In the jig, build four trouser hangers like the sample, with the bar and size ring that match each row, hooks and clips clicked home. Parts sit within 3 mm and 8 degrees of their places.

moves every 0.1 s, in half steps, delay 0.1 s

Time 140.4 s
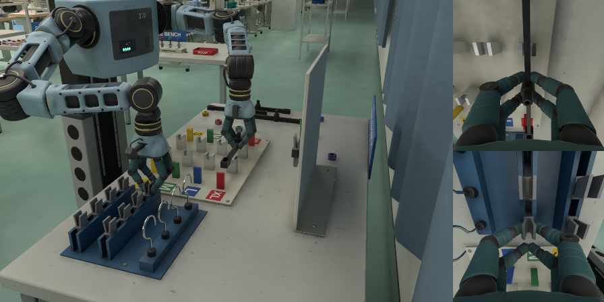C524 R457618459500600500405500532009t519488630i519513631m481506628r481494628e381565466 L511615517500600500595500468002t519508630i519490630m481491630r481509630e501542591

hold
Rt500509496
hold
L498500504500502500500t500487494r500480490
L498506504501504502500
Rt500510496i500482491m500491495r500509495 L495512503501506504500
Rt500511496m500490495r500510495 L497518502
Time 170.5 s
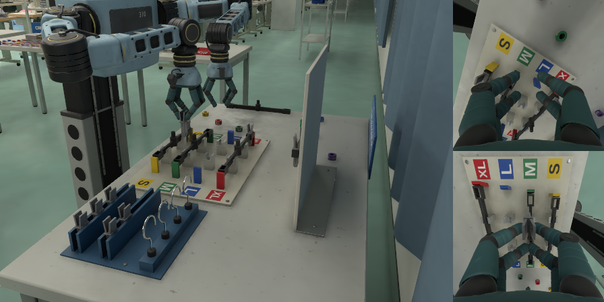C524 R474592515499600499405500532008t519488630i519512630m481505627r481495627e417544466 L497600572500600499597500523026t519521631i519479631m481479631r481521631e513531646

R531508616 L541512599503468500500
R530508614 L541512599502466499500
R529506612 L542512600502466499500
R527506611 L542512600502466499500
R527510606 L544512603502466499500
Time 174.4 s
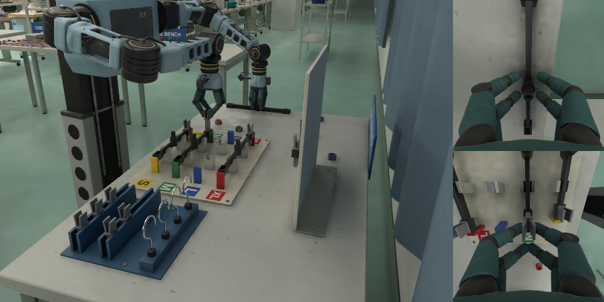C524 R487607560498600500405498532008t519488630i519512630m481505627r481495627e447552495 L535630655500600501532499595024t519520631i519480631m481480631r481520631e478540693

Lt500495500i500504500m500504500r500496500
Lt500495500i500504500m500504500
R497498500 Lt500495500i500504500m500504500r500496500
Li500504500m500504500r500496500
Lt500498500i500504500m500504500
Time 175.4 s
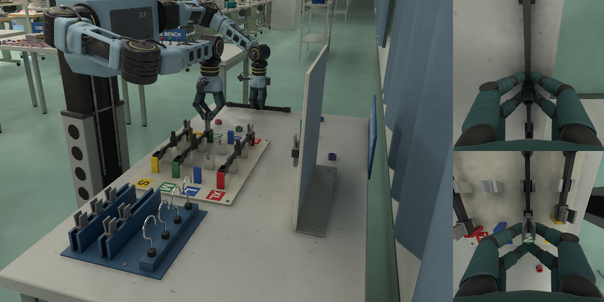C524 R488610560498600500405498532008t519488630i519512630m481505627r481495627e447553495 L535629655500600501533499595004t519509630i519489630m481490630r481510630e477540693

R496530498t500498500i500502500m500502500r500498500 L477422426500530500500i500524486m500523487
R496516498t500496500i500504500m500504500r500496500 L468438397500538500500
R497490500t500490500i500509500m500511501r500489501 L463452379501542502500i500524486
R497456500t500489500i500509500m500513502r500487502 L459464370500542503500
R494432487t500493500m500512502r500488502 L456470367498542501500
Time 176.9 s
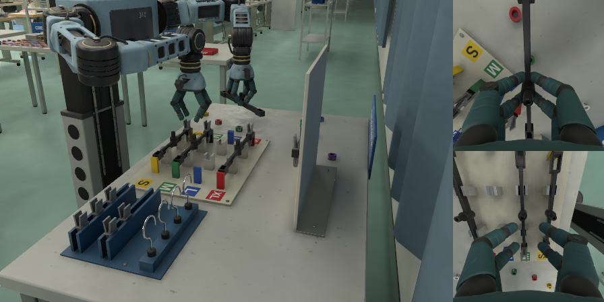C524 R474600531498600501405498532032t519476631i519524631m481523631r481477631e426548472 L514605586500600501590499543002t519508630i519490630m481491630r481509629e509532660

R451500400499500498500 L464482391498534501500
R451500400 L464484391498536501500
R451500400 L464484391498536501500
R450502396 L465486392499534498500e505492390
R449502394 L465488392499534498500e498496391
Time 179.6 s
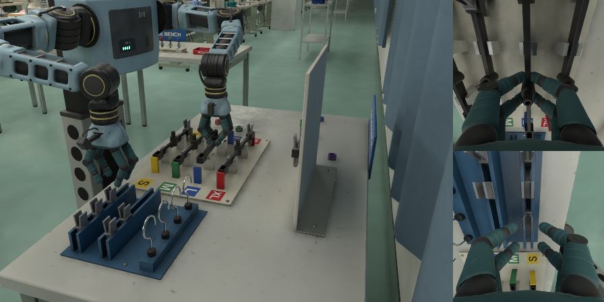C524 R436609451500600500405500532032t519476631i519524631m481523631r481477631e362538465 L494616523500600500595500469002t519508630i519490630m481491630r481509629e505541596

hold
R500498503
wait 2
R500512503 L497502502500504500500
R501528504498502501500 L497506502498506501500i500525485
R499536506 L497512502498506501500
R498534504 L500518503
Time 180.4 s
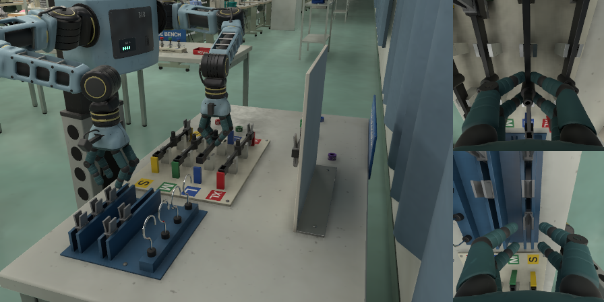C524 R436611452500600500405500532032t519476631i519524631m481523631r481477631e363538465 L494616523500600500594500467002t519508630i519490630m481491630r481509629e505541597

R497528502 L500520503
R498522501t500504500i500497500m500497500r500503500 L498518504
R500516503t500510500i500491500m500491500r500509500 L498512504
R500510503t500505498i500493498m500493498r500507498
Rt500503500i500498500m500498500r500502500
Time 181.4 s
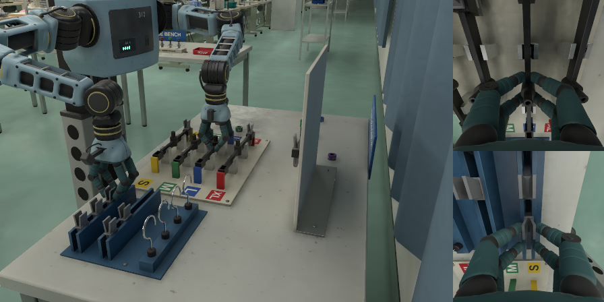C524 R436618452500600500405500532013t519486631i519515631m481515631r481485631e364540464 L494620523500600499594500466002t519508630i519490630m481491630r481509629e504543596

R500486503t500514493i500479490m500479490r500520490 L500500503t500490496i500516492m500514493r500486493
R500456503t500517491i500474486m500476486r500524486 L500502503t500498499i500503499m500502499r500498499
R500422503t500515493i500477488m500485491r500515491 L500504503t500502500i500498500m500498500r500502500
R500390503t500515494i500476488m500485492r500515492 Lt500504500i500496500m500496500r500504500
R502378506t500516493i500475487m500483491r500517491 L498488504t500508500i500493500m500493500r500508500
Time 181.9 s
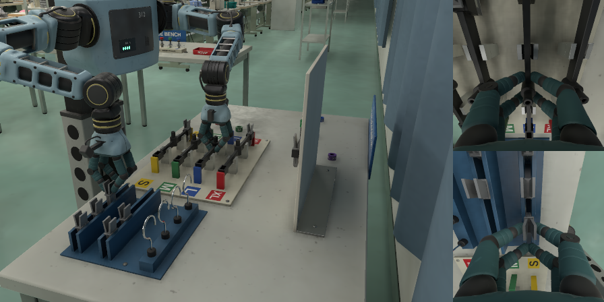C524 R436612452500600500405500532008t519489630i519513630m481505627r481495627e363539465 L494621523500600500594500466005t519510630i519488630m481489630r481511630e504543596

R504384512m500484491 L500458503t500509501i500492501m500492501r500509501
R514404527t500515493i500476488m500485492r500515492 L500430503500502500500i500495501r500506501
R532434556t500514494i500478489m500487493r500513493 L500412507500504500500
R552462583t500513495i500479491m500488494r500512494 L503416518500510500500i500499500
R565484606t500512495i500480491m500489494r500511494e570510477 L508440539500518500500e507474517
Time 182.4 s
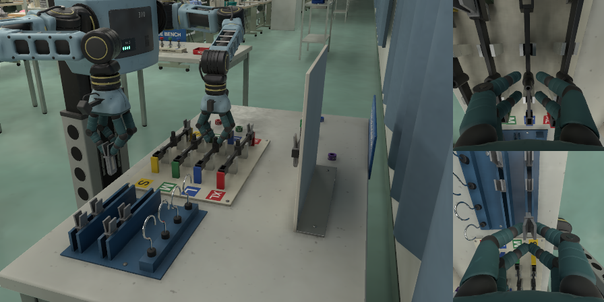C524 R439590455500600499405500532008t519489630i519513630m481505628r481495628e363537465 L494612523500600499594500465022t519519631i519481631m481481631r481519630e505539598

R571496617i500481492m500490495r500510495e584510477 L513466562500526500500i500499500e524478554
R573504623t500510496i500483493m500491496r500509496e597510480 L516488582500532500500e529488572
R573506623t500509496i500484493m500493496r500507496 L519502595500536500500t500510500i500490500m500490500r500510500e529494582
R570506619t500508497i500485494m500494497r500506497 L519510602501538502500e526496592
R568506613i500486494 L519516606501540502500m500492500
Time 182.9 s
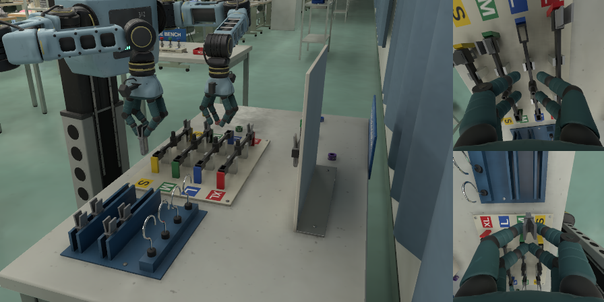C524 R454589479499600499405500532009t519489630i519514631m481506628r481494628e381539460 L497604536500600499586499448027t519522631i519479631m481479631r481521631e511534610

R566508610 L519518609503542500500i500497500
R564506607t500508497m500495498r500505498 L520520611502544499500
R563506605i500487495 L520520611502544499500
R562506604 L520520611501544502500
R560506602t500507497i500488495m500495498r500504498 L519518609503542500500
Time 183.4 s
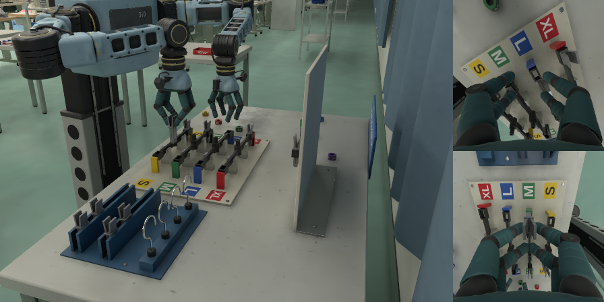C524 R469591501499600499405499532009t519489631i519514631m481506628r481494628e405542462 L502608558500600499565499424042t519529631i519471631m481471631r481529631e515534632

R559506600m500496498 L519518609503542500500
R558506599 L519518606502542499500
R560506597 L519522602500542500500
R560506597499500498500 L518528598500540500500
R560506597t500508497i500486494m500494497r500505497 L514536586503536500500e469508571
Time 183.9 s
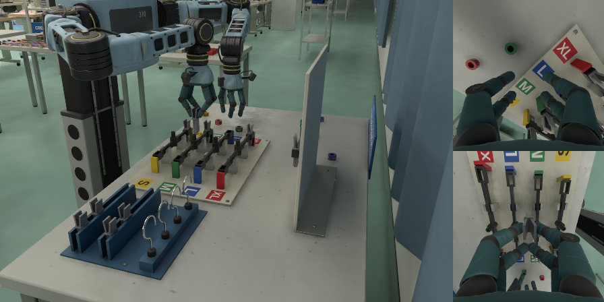C524 R483593523499600499405499532009t519489630i519514631m481506628r481494628e427544471 L507612581500600499539499408042t519529631i519471631m481471631r481529631e511535655

R559506596 L507544559503528500500e483508539
R557506594r500506497e571494579 L503542532502518499500
R556506593i500485493m500493497r500507497 L501532512502510499500
R554508589t500509496i500484493 L500518503
R550514584
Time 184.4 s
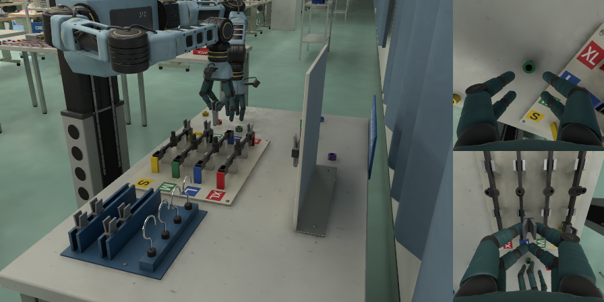C524 R496594543499600498405499532009t519489631i519514631m481506628r481494628e445544488 L509620593500600500520500402042t519529631i519471631m481471631r481529631e507537664

R543522570 L497502500
R529536548500498497500m500492496r500508496
R516540526
R506532508t500510496i500483493r500509496
R500518500i500483492m500491496
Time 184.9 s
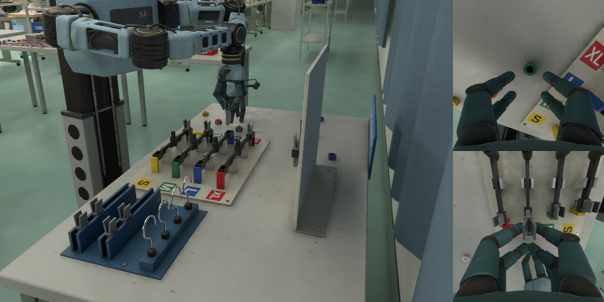C524 R505600557499600498405499532009t519489630i519513631m481506628r481494628e452545502 L509622593500600500520500402042t519529631i519471631m481471631r481529631e507537663

R499508498
R497504500
R497502500
hold
Ri500484493m500492496r500508496
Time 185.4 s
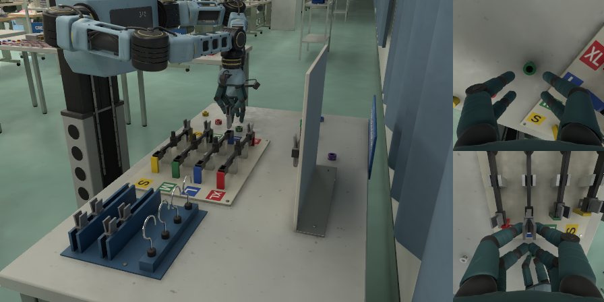C524 R505603558500600498405500532009t519489630i519513630m481506628r481494628e452547503 L509622593500600500520500402042t519529631i519471631m481471631r481529631e507537663

hold
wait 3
R495498496 L496498498
L495498496
hold
R496500498
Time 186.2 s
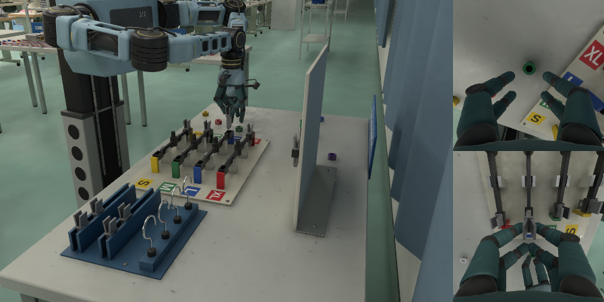C524 R505603557500600499405500532009t519489630i519513630m481506628r481494628e452547502 L509621593500600500520500402042t519529631i519471631m481471631r481529631e507537663

hold
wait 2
R497506500502502503500 L497518500
R499512498503502505500 L497536500498500501500
R499516498 L497546500
R499516498 L497542500
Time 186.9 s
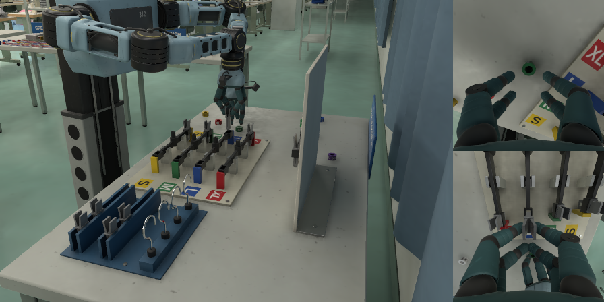C524 R505604557498600499405498532009t519489630i519513630m481506628r481494628e452547503 L509624593500600500520500402042t519529631i519471631m481471631r481529631e507538662

R497516500 L497532500
R497516500 L496524498t500494500i500506500m500506500r500495500
L497516500t500498500i500503500m500503500r500498500
L497510500t500492498i500512497m500512497r500488498
Lt500495500i500505500m500505500r500496500
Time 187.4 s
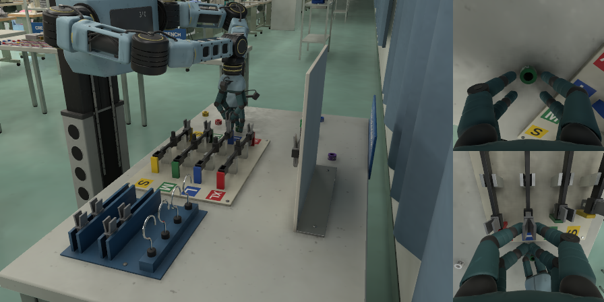C524 R505607557497600500405497532009t519489630i519513630m481506628r481494628e452549503 L509631592499600500520500402036t519526631i519474631m481474631r481527631e508541661

R497500500 Lr500496501
Lt500497501i500502501m500502501r500497501
Lt500498500i500503500m500503500r500497500
Lt500490497i500515495m500515495r500485495
Lt500483493i500525489m500524489r500476489
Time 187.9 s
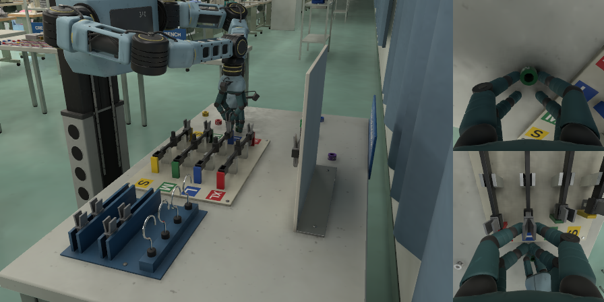C524 R505608557497600500405498532009t519489630i519513630m481506628r481494628e452549503 L509632593499600500520500402024t519520631i519481631m481481631r481519631e508542660

R497510500 Lt500483493i500525489m500522490r500478490
R497534500 Lt500486495i500522491m500511496r500490496
R496546498t500505498i500492497m500496498r500504498 Lt500490497i500517494m500503500r500498500
R496544498t500501500i500501500m500501500r500501500 Lt500492498i500513496m500499501r500501501
R496530498t500498500i500502500m500502500r500498500 Lt500494499i500510497m500496502r500503502
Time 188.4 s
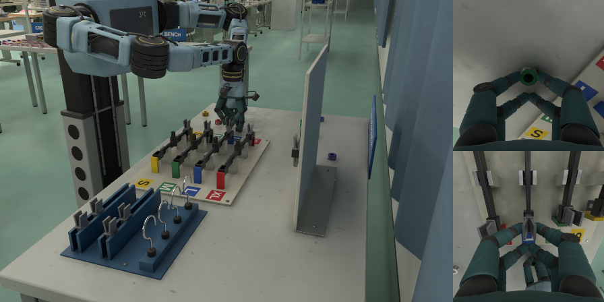C524 R505613557497600500405497532009t519488630i519514631m481506628r481494628e452551504 L509632593499600500520500402020t518518630i519482631m481494627r481507627e508542660

R497516500502500499500t500496500i500504500m500504500r500496500 Lt500496499i500508498m500495502r500505502
R495490496t500489500i500510500m500512501r500488501 L496482498500498500500t500497499i500506498m500494502r500506502
R492456489t500489500i500510500m500513502r500487502 L495454493500492500500t500497500i500505499m500494502r500506502
R483432473i500505500m500512502r500488502 L485428476502482499500t500498500i500504499m500495502r500505502
R469426453t500497500 L473416448502470499500i500503499m500496501r500504501
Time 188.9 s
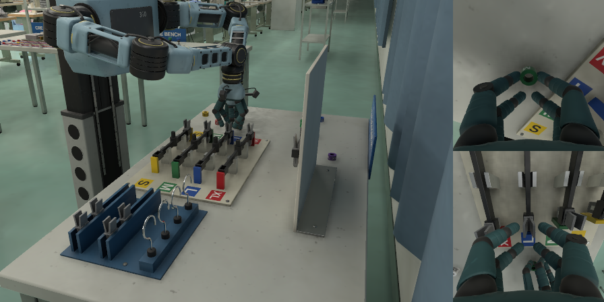C524 R505612556498600501405498532030t519477631i519524631m481518630r481483630e451552503 L509628592499600500523500403022t518519631i519481631m481487629r481514629e508541661

R456438431m500505501r500495501 L460416420500462500500m500497501r500503501e527474439
R447452415 L452424402500458500500t500498499e530474415
R443464406 L449436394500456500500i500503499r500502500e530476397
R440474405 L447444395500456500500m500499500
R439482404 L448450397500458500500i500504499
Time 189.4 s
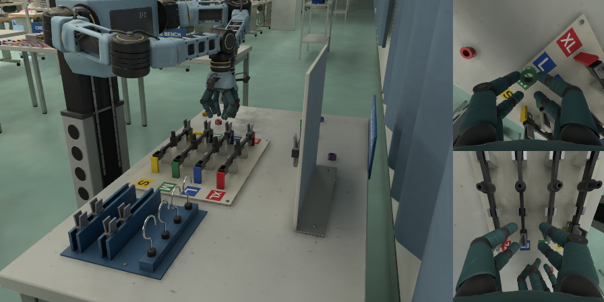C524 R495601540499600501405498533032t519476631i519524631m481524631r481477631e444547487 L500612574500600500549500413023t518520631i519481631m481484630r481517630e513535649

R436488403498500501500 L447454398498458501500t500495499i500508498m500504499r500496499
R436492400 L447456398498458501500t500493498i500512496m500508497r500492497
R436494400 L448456397498458501500t500492498i500513496m500509497r500491497
R436498400 L450458398500460500500t500494499i500510497m500504499r500495499
R436500400 L450462398500460500500t500496499i500507498m500499501r500501501
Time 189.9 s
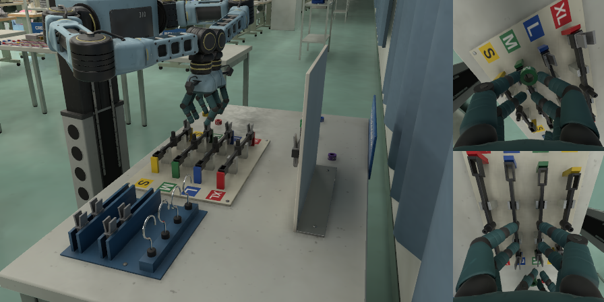C524 R482598520499600501405499532032t519476631i519524631m481524631r481476631e427545471 L489602552500600500574500432021t518519631i519482631m481491628r481511628e514532625

R436502400 L450470398498460501500t500497499i500506499m500495502r500504502
R438504399500500500500 L448478400497462500500i500504499r500505502e465494395
R437504398 L453494406497464500500t500498499i500504499m500495501r500505501e460496403
R436504396 L458516417497466500500i500503499e461506417
R432502394 L469536439497470500500m500497501r500503501e469522439
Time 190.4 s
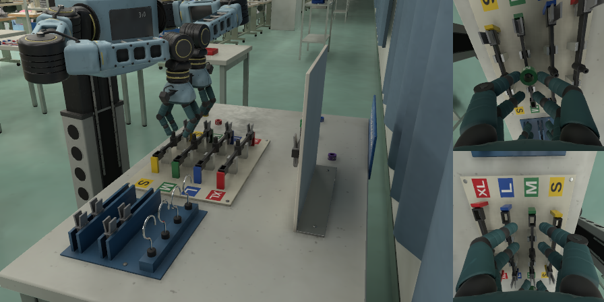C524 R469599498499600501405499532032t519476631i519524631m481524631r481476631e404544462 L478597531500600501590500456022t518519631i519481631m481486630r481515630e508531603

R431502392 L482552464497476500500t500498500e479530461
R428502389 L492550486t500497500i500505499m500501500r500499500
R429504386497498500500 L496536498498492501500i500506498
R426504383 L500520503i500505498m500501499r500499499
R425504381 Lt500498499i500504499m500499500r500501500
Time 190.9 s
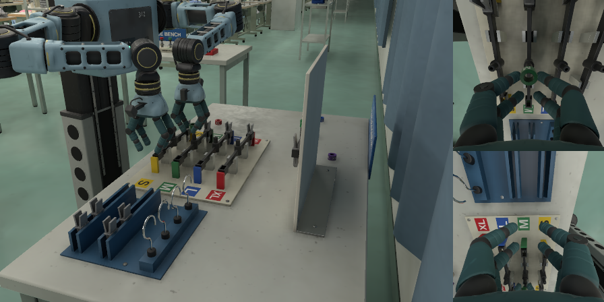C524 R454600474500600501405499532032t519476631i519524631m481524631r481476631e381541460 L475606524499600500595500468022t518520631i519481631m481485630r481516630e503535594

R425504381 Li500503499
R426502383 Li500502499
R430506388 Lm500498500r500501500
R435512394 Li500503499m500499500
R447524415 Lt500497499i500506498m500502499r500498499
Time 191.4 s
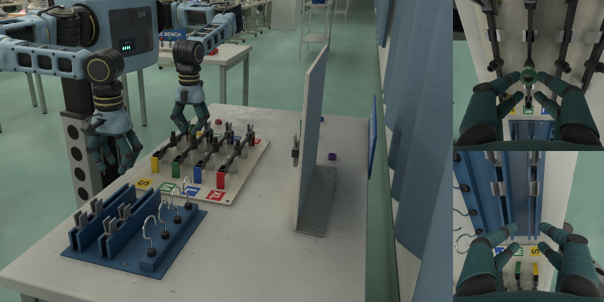C524 R438602448500600501405499532032t519476631i519524631m481524631r481476631e364538464 L475607524499600500595501469023t518519631i519481631m481484630r481517630e503536594

R463538445 Lt500495499i500509498m500506499r500495499
R480540472 Lt500494498i500511497m500507498r500493498
R491530491 Lt500493498m500506498
R498516501 Lt500495499i500508498m500501500r500499500
R500506503 Lt500497499i500506498m500498501r500502501
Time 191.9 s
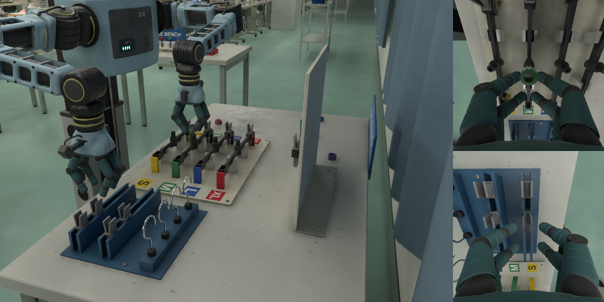C524 R432609439499600501405499532032t519476631i519524631m481524631r481476631e362538465 L475607524499600500595501469021t518519631i519482631m481490628r481511629e503536594

Li500505498m500496501r500504501
Lt500498499i500504498m500496501r500504501
Lt500498500i500503499m500496501r500504501
Lm500497501r500503501
Lt500497499i500505499m500500501r500499500
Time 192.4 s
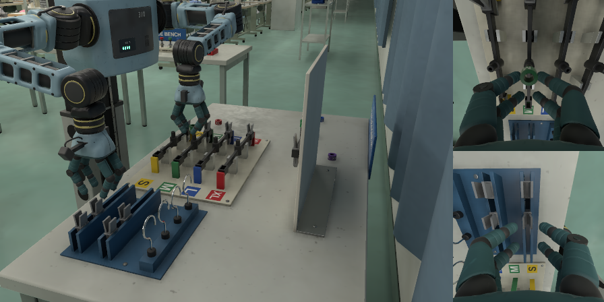C524 R432609439499600500405499532032t519476631i519524631m481524631r481476631e362538465 L475607524499600500595501469022t518520631i519481631m481486630r481516630e503536594

Lm500501500r500499500
R501498504 L501498504t500497499i500504499m500500499r500500499
R500498507 L502500506t500498500m500499500r500502500
Li500503499m500498500
Lt500496499i500506498m500501500r500499500
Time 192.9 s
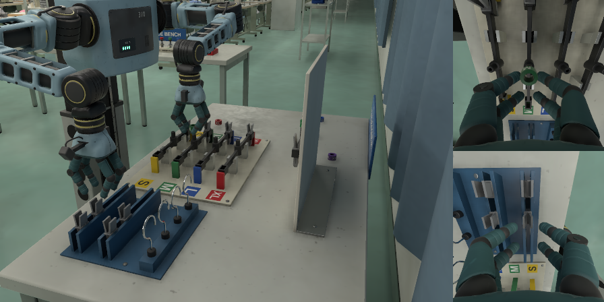C524 R432609439499600500405499532032t519476631i519524631m481524631r481476631e362538465 L475607524499600500595501469022t518520631i519481631m481485630r481516630e503536594

hold
R500498503 Lt500497499i500505499m500501500r500499500
Li500504499
R500500503 Lt500498499i500503499m500498500r500502500
R501512502499500498500 L498504504500500497500t500499500r500502501
R500528500 L498512504m500498501
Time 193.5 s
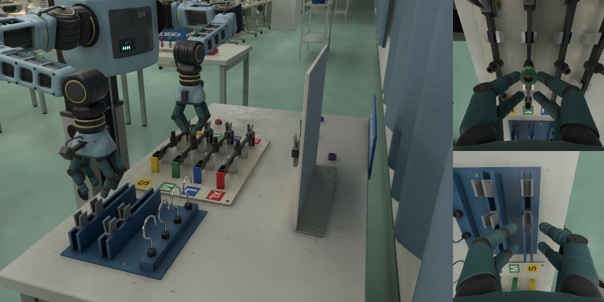C524 R432609439499600500405499532032t519476631i519524631m481524631r481476631e362538465 L475607524499600500595501469022t518519631i519481631m481485630r481516630e503536594

R500536500 L498516504t500496499i500506498m500502499r500498499
R498534501 L500518503500502500500t500494499i500507498m500504499r500496499
R500526503 L500516503t500495498
R501520504t500504500i500495500m500496500r500504500 L500516503t500497499i500506499m500501500r500499500
R500514503t500511500i500488500m500488500r500511500 Li500505499m500499500r500501500
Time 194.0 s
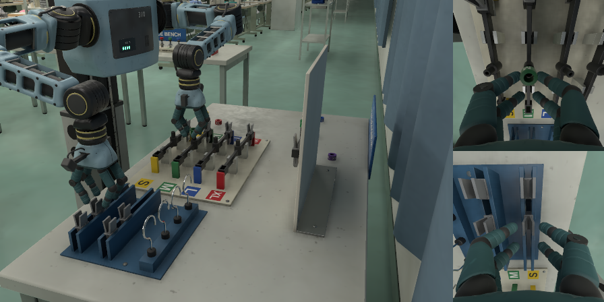C524 R432616439500600500405500532032t519476631i519524631m481524631r481476631e363539465 L475610524500600500595500468021t518519631i519482631m481487629r481514630e503537594

R500510503t500511500r500511500 Lt500498500i500504499m500497501r500502501
Rt500504499i500493498m500493498r500506498 Lr500503501
Rt500502500i500497500m500497500r500502500 Lt500498500i500503499
Rt500504499i500493498m500493498r500506498
Rt500512496i500483493m500483493r500516494 Lt500498499m500498500r500502500
